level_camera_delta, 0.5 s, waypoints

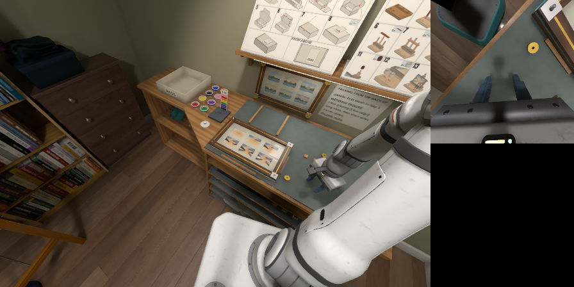R 410 620 273, -1 100 0, -27 0 96, 42. Base. Camera 1526, 0 78 62, 100 0 0

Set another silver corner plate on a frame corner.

R626512445500579499500 B500500500
